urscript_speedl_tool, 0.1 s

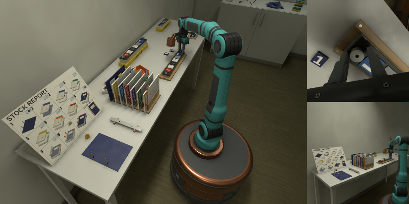R 238 816 1452, 0 100 0, 52 0 -85, 35. Camera 873, 1 70 72, 100 -1 0

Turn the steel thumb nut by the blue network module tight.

speedl(in_tool([0.002, 0.001, -0.003, 0.02, 0.01, -0.32]), a=5)
rq_move(174)
